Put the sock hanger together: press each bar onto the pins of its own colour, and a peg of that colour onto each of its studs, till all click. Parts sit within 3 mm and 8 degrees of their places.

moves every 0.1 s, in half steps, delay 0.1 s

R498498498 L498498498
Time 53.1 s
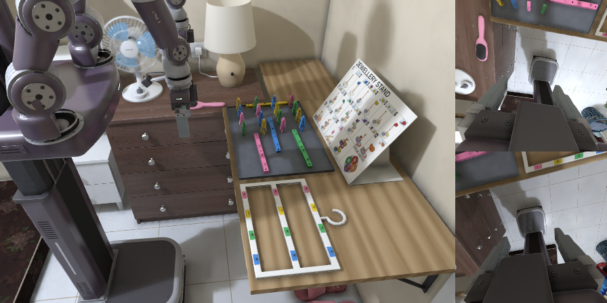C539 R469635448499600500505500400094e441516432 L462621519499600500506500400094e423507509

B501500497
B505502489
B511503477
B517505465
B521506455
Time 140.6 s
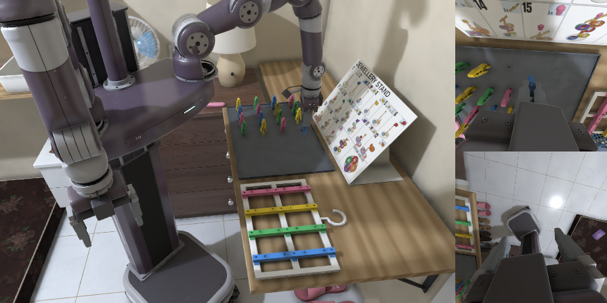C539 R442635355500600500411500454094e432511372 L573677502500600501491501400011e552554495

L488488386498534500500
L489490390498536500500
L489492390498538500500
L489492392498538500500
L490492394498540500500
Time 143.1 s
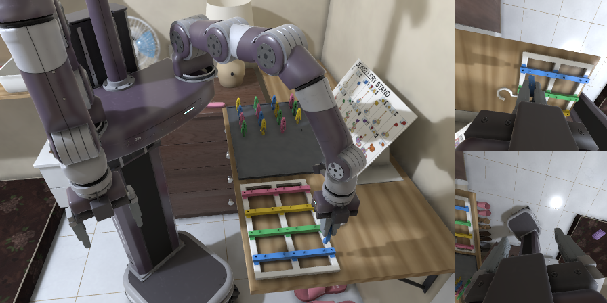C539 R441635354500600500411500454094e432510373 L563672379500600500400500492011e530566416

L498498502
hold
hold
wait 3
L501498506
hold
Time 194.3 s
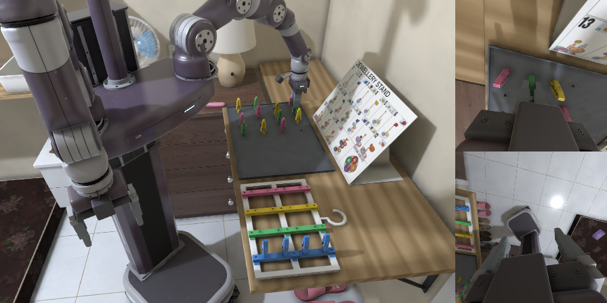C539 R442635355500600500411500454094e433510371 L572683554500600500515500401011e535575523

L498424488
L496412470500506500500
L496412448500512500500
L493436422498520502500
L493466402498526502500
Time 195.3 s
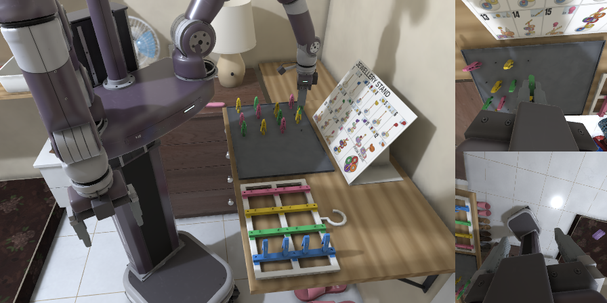C539 R442635355500600500411500454094e433510371 L569663515500600501478501402011e535548500

L491506392498538500500
L492506396498538498500
L492506396498538498500
L491506400500538500500
L491506400500538500500
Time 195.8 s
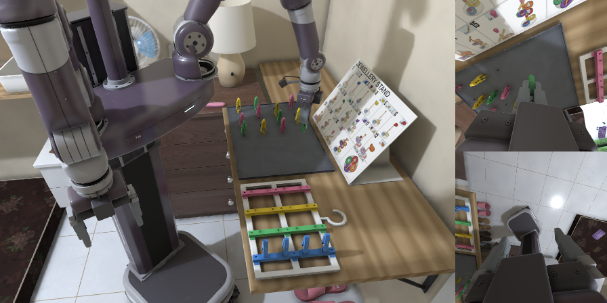C539 R442635355500600500411500454094e433510371 L568665489500600501447501415011e537546484

L490506398498538500500
L493506400498538500500
L493506400498540498500
L493506400498538498500
L490508396498538500500
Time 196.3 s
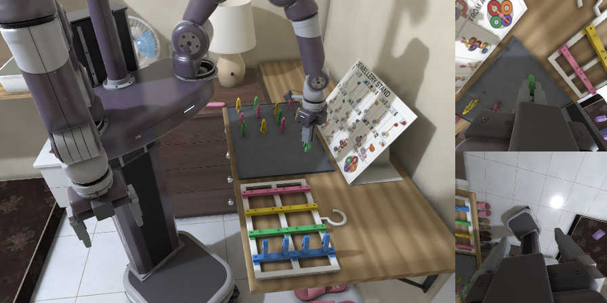C539 R442635355500600500411500454094e433510371 L566667463500600501422501438011e537547467

L490508394498538500500
L491506392498538500500
L491506390498538500500
L492506387498536500500
L490508388498534500500
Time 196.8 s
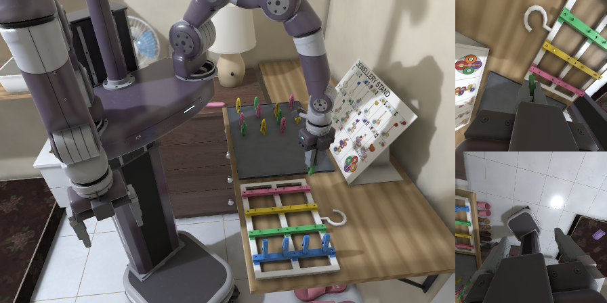C539 R442635355500600500411500454094e433510371 L564669435500600501406500467011e534551448

L490508388496532499500
L490508388496530499500
L491506392498524500500
L492506398498518500500
L494506418498510500500
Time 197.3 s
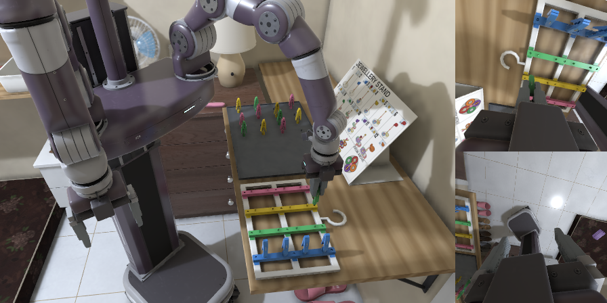C539 R442635355500600500411500454094e433510371 L562671407500600501401500490011e530558433

L495504442
L496500470
hold
hold
hold
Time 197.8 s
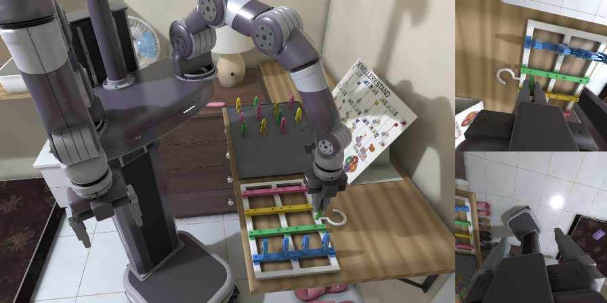C539 R441635355500600500411500454094e433510371 L562672399500600500400500491011e529561429

hold
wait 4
L501498504
hold
L499500504
hold
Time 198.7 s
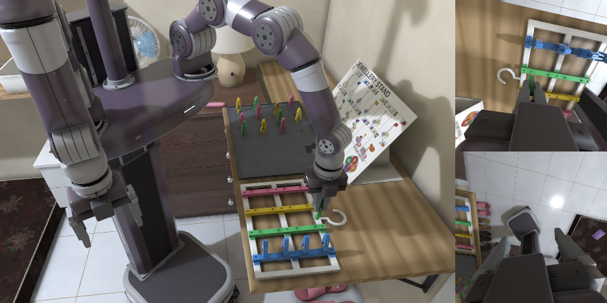C539 R441635355500600500411500454094e433510371 L562672400500600500400500491011e529561429

L498498502
hold
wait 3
L498520502
Re500500498 L496540503e502540498
L496542503
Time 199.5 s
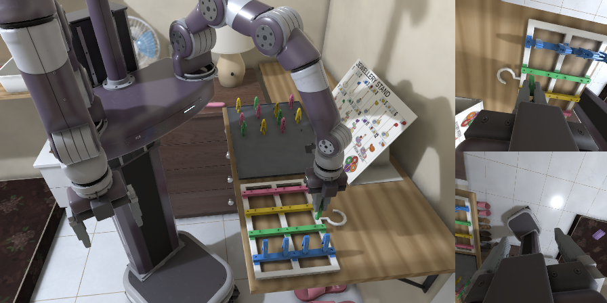C539 R441635355500600500411500454094e433510371 L562675400499600500400499491011e530565429

L498530502
L498522502
L498520502
L498522502
L498526502
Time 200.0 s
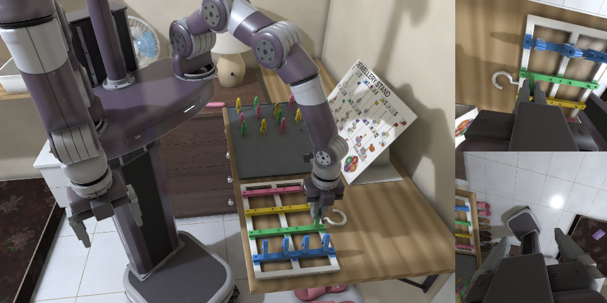C539 R441635355500600500411500454094e433510371 L562681400500600500400500491011e530569428

L498524502
hold
L498508502
L496500503
hold
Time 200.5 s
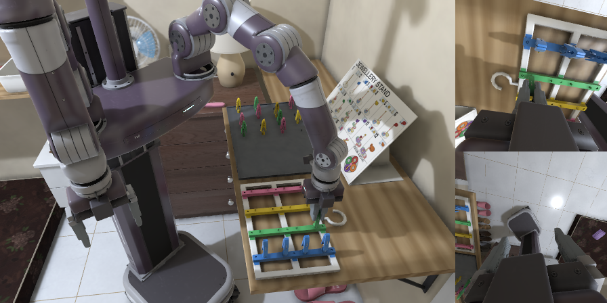C539 R441635355500600500411500454094e433510371 L562682400500600500400500491011e530570428

hold
L498498502
hold
L498498502500500500519
hold
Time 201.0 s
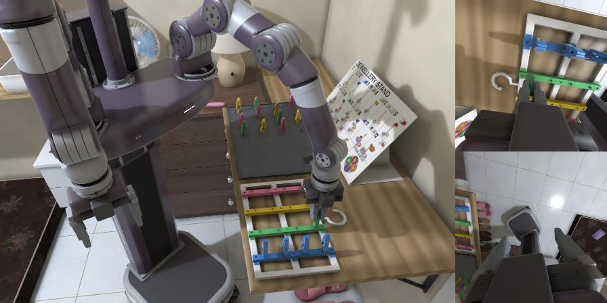C539 R441635354500600500411500454094e433510371 L562682400500600500400500491011e530570428

hold
hold
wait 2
L499496504
L497486517
L497474535500498500500
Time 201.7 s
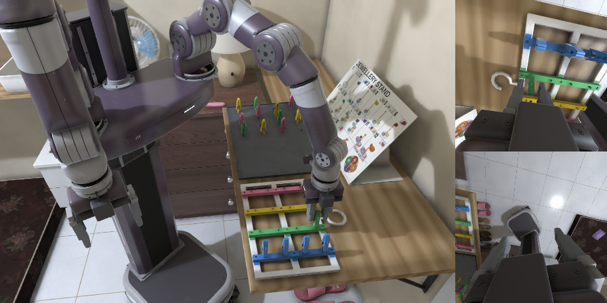C539 R442635354500600500411500454094e433510371 L562682400500600500400500491030e530570428

L495472568500490500500
L494478595500480500500
L493488611500472500500
L494492615500466500500
L493494613502464500500
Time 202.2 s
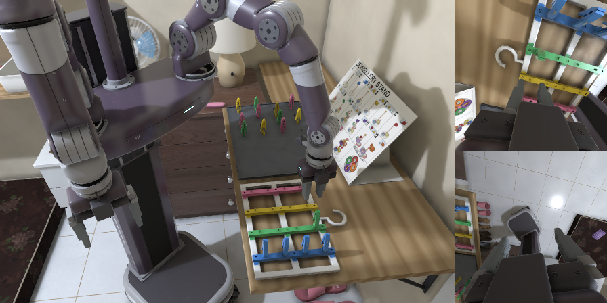C539 R441635355500600500411500454094e433510371 L560677421500600499403500476030e533558442

L493494611502462500500
L493496609502462502500
L494496605502462502500
L494496603502462500500
L493496601502460500500
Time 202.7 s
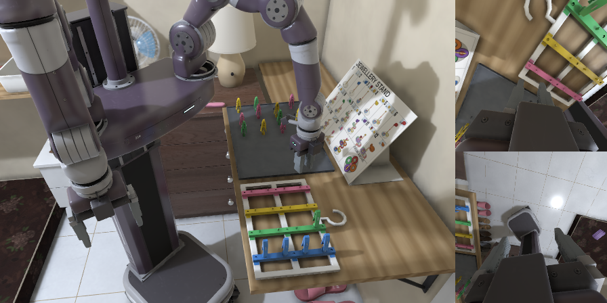C539 R442635355500600500411500454094e433510371 L559676446500600499414500448030e535554455

L493498599500460500500
L494496597500462500500
L494496597502462500500
L494496597502462500500
L492496597502460500500
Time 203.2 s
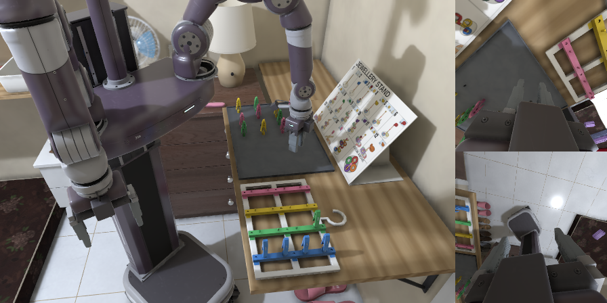C539 R442635355500600500411500454094e433510371 L557675474500600499440500420030e537551476

L493496599502460500500
L493496599502462502500
L494496603502462502500
L492496607502460500500
L493496609502462500500
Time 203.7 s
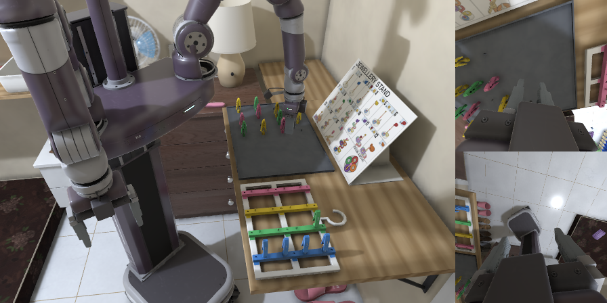C539 R442635355500600500411500454094e433510371 L556674499500600499471499404030e535551495

L493498613502462500500
L492500616502464500500
L492500616502468500500
L492504605502472502500
L494510583502482502500
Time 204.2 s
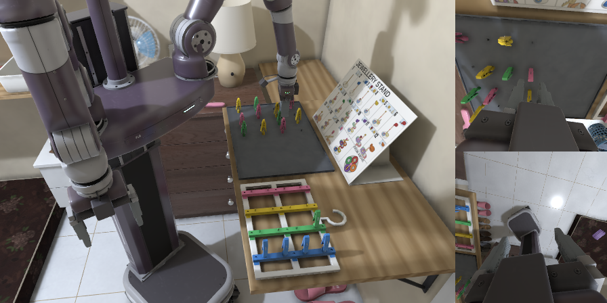C539 R442635355500600500411500454094e433510371 L554674528500600499502499400030e530555513

L497514556502490500500
L497510527
L498502509
hold
hold
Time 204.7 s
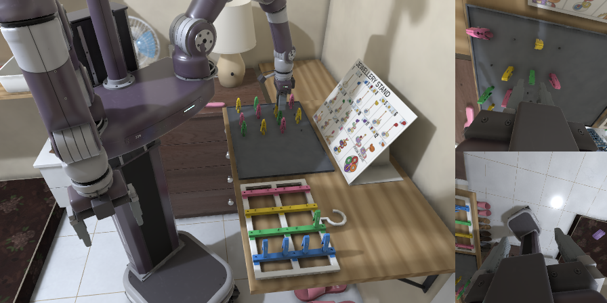C539 R442635355500600500411500454094e433510371 L553677538500600500509500400030e529558517

hold
hold
hold
L499498496
hold
L498498498
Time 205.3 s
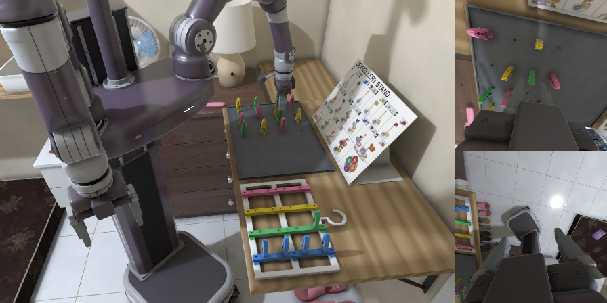C539 R442635355500600500411500454094e433510371 L554677537500600500509500400030e529558517

hold
hold
L498512498500496500500
L497526496500492500500
L497536496
L500536500500496500500
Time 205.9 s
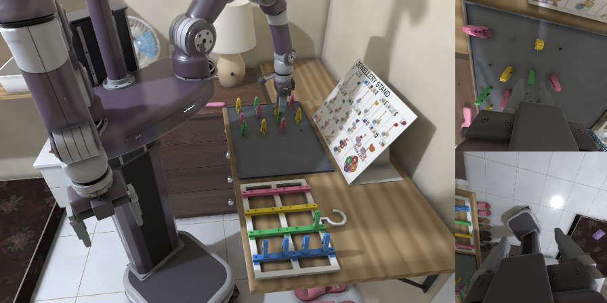C539 R442635355500600500411500454094e433510371 L553680537500600500511500401030e530560517

L498530500
L498520498
L498508498
hold
hold
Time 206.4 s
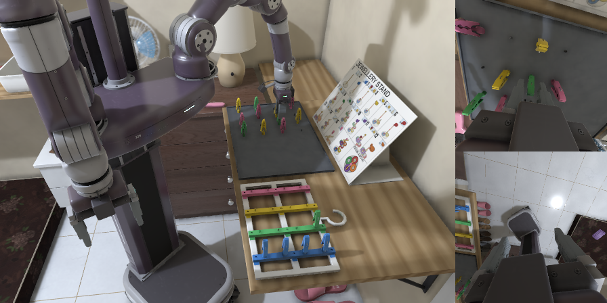C539 R442635355500600500411500454094e433510371 L553687537500600500513500401030e531566518

hold
hold
L498498500500500500470
hold
hold
hold
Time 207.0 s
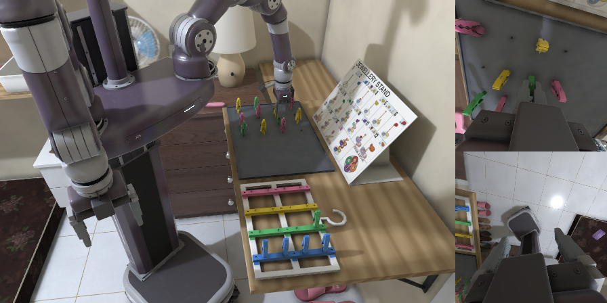C539 R442635355500600500411500454094e433510371 L553686537500600500513500401011e531566518

hold
hold
L500480498
L500460498
L499436496
L496422489
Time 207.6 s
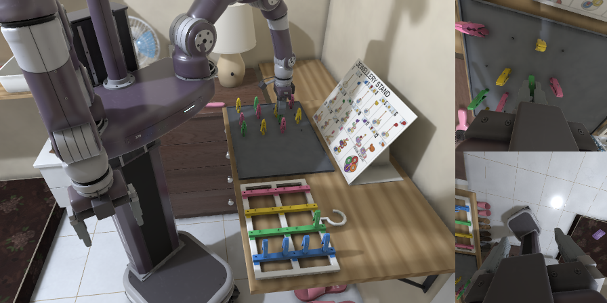C539 R442635355500600500411500454094e433510371 L554680537500600500513500401011e530560517

L496412468500506500500
L495414444500514500500
L496438415498524500500
L494468397498530500500
L495492389498536502500
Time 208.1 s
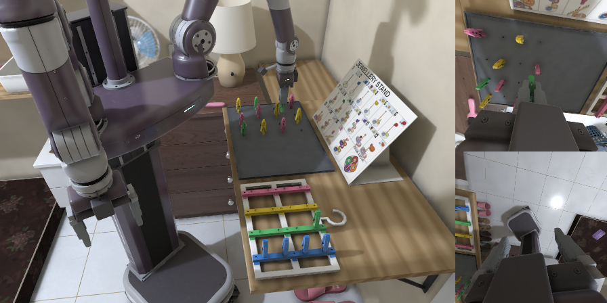C539 R441635355500600500411500454094e433510371 L553663524500600501501501400011e527544508

Re500500498 L494504387498538500500e507494431
L495508389498540500500
L494508395498540500500
L494508397498540500500
L495508403498538498500
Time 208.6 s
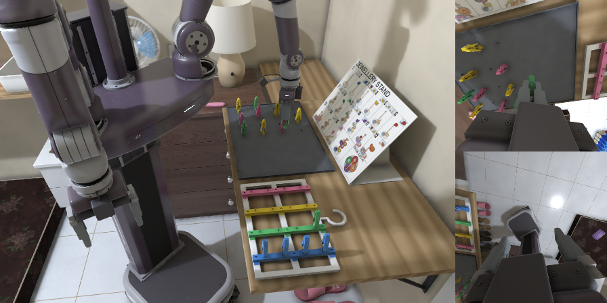C539 R442635355500600500411500454094e433510370 L552664496500600501468501405011e529541491

L494506405498538498500
L494506405498540500500
L494506405498540500500
L494508407498540500500
L494508407498538500500
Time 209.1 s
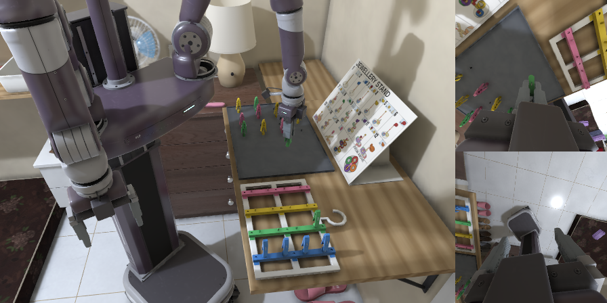C539 R442635355500600500411500454094e433510370 L551666470500600501435501424011e530543471

L496506405498540500500
L494506405498540498500
L493506403498540498500
L493506403498538500500
L493506400498540500500
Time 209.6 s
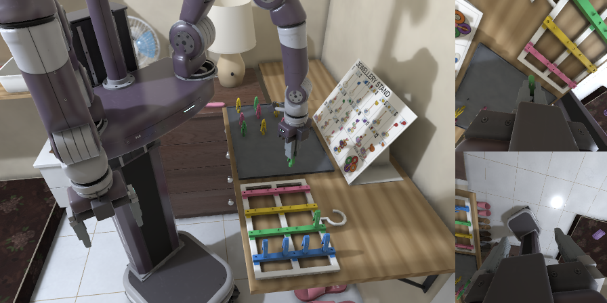C539 R442635355500600500411500454094e433510370 L550668448501600501415501448011e529545457

L494508395498540500500
L493508391498538500500
L492508387498536500500
L492508387498534500500
L492508387498530500500
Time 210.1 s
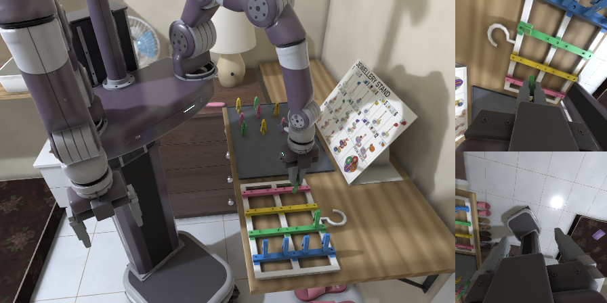C539 R442635355500600500411500454094e433510371 L549670417500600501402500482011e525551437

L494508395498522500500
L494506416498512500500
L495504442
L496502470
hold
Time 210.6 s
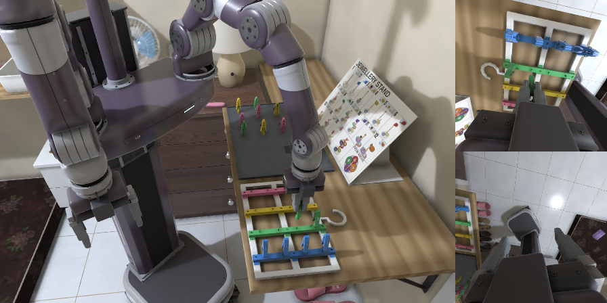C539 R441635354500600500411500454094e433510371 L548672399500600501400500492011e522556427

L500498500
hold
hold
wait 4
L499498504
L499498506
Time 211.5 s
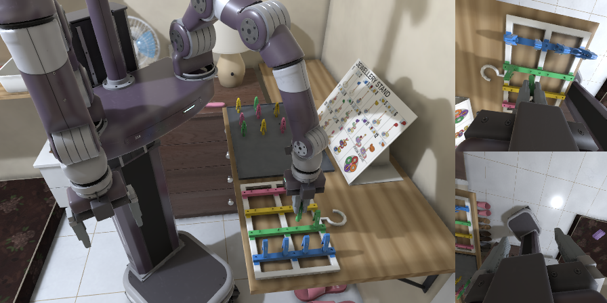C539 R441635354500600500411500454094e433510371 L548672398500600500400500492011e522557427

hold
hold
hold
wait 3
L498522500
L498542500
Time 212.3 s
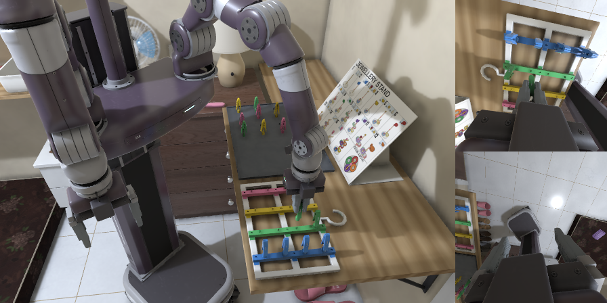C539 R441635355500600500411500454094e433510371 L548673399500600500400500492011e522558427

L498542500
L500528500
L500522502
L498520502
L498522502
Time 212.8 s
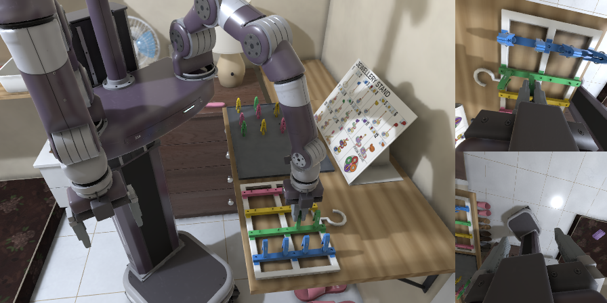C539 R441635355500600500411500454094e433510371 L548681398500600500400500492011e523564425

L498524502
L498522502
hold
L498508502498500500500
L498502502
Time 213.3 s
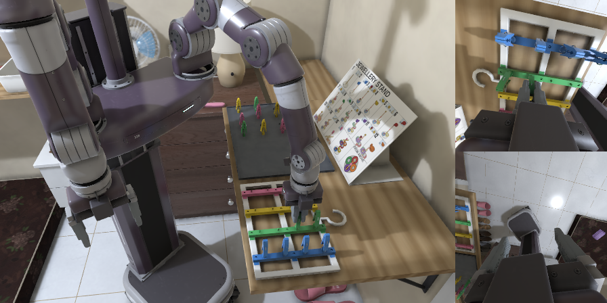C539 R441635355500600500411500454094e433510370 L548682398500600500400500492011e524566425

L498500502
hold
hold
L496500503500500500519
hold
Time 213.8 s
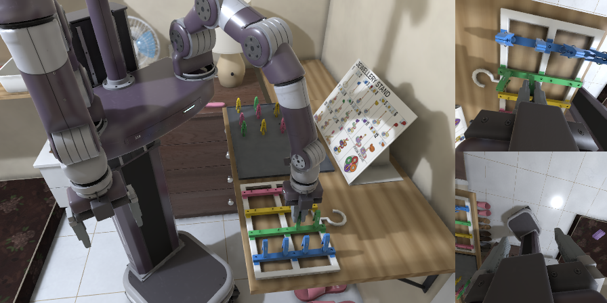C539 R441635354500600500411500454094e433510371 L548682398500600500400500492014e524565425

hold
hold
L500496502
hold
L499496504
L497486515
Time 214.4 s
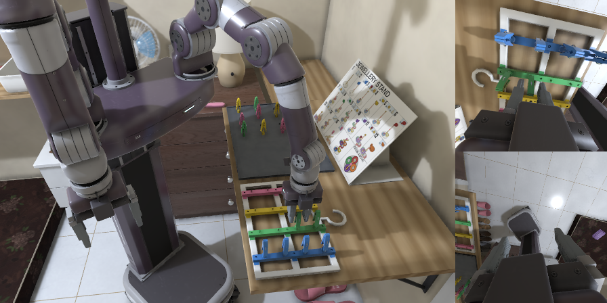C539 R441635354500600500411500454094e433510371 L548682399500600500400500492030e524565425

L496474533
L494474564500492500500
L490480594500484500500
L489488610500478500500
L490492614500474500500
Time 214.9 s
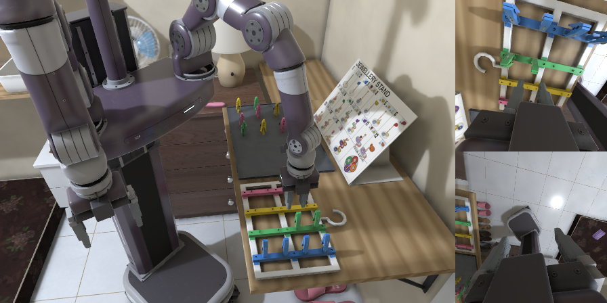C539 R441635354500600500411500454094e433510371 L547677413500600499401500484030e525556435

L489496612500472500500
L487496612502472500500
L487496612502470502500e513484567
L487498612502468502500e514488571
L488498614502466500500e511490577
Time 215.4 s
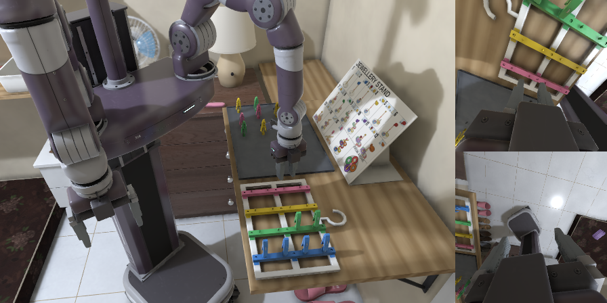C539 R442635354500600500411500454094e433510370 L544676442500600499408500460030e529551452

L489496612502466500500e501492581
Re498502502 L489496612500464500500e489498588
L488496614500464500500e483500591
Re500500500 L488496614500464500500e478500588
Re500500498 L486498617502462502500e482502585
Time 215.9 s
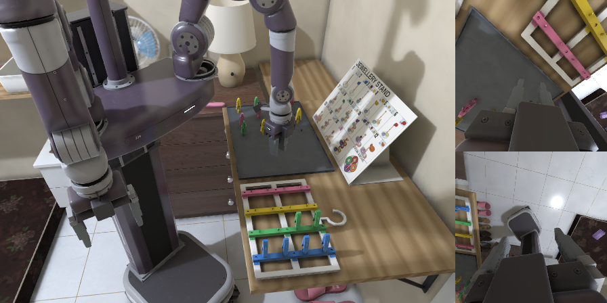C539 R442635355500600500411500454094e433510371 L541675467501600499423500436030e527550469

L488498614502462500500e490500583
L488498614502462500500e490500583
L490498616502462500500e483502583
Re498500500 L488496616502464502500e480504577
L486496617502464502500
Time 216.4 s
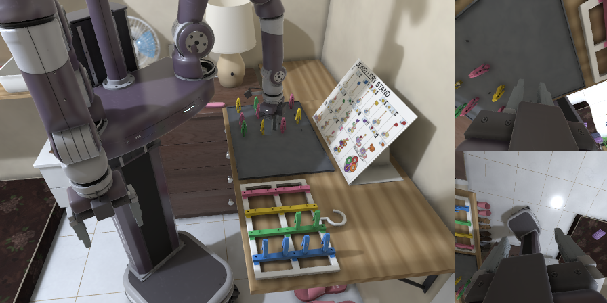C539 R442635355500600500411500454094e433510371 L538675499501600499451499413030e522550495

L486496615502464502500
L486498615502466500500
L488496614502466500500
L488496614502468502500
L487498612502470502500
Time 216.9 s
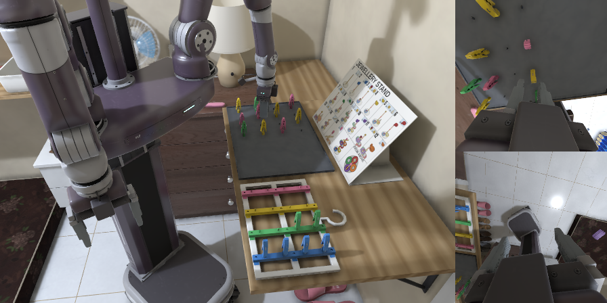C539 R442635355500600500411500454094e433510371 L535674528501600499480499402030e516552513

L487498612502472502500
L487500612502472502500
L489502610502474502500
L489506602502480500500
L491510579502486500500
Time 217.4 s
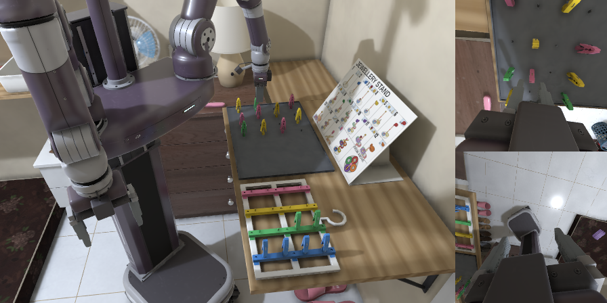C539 R442635355500600500411500454094e433510371 L532675553500600499502499400030e512558525

L494514552
L497510525
L498502509
hold
L500498498
